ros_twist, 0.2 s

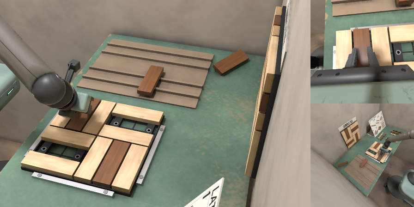R 501 -15 44, 0 62 -78, 100 0 0, 24. Camera 954 -769 765, -23 74 -64, 96 29 -1

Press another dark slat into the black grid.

twist: {linear: {x: 0.000, y: 0.000, z: -0.037}, angular: {x: 0.00, y: 0.00, z: 0.00}}
gripper: {position: 0.024}
